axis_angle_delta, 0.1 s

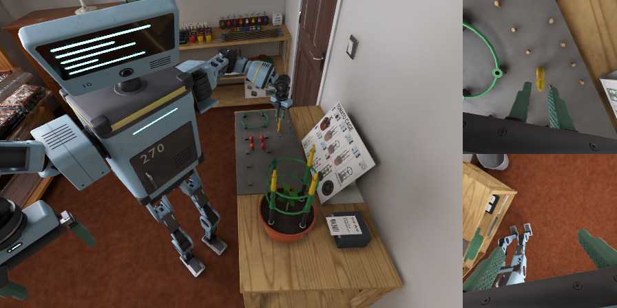R 374 -376 558, 3 0 -100, 0 -100 0, 110. L 111 689 119, 0 0 -100, 100 1 0, 26. Base. Camera 730 -242 973, -53 45 -72, 71 70 -9

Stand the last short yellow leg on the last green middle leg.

right position: 0.0 0.0 0.0
left position: 0.1 0.1 -1.7; rotation: 0.41 -0.79 0.45 0.1
base: 0.0 0.0 0.0
